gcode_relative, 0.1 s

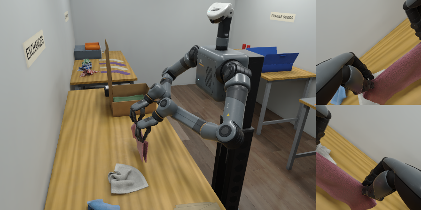R 496 -93 189, 14 2 -99, 99 1 14, 2, tips 16 33 124, 24 50 125, 6 52 126, -13 48 121. L 497 91 186, 13 -1 -99, -99 5 -13, 0, tips 16 -36 124, 24 -53 126, 6 -52 125, -13 -48 121. Base. Camera 691 1153 860, -23 -88 -41, -97 25 1

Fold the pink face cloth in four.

T1 G91 G1 X9.8 Y-9.8 Z-1.4 A0.0 B-0.7 C0.1 S0.0
T2 G91 G1 X9.0 Y-9.6 Z-1.2 A-0.2 B-1.0 C-0.2 S0.0
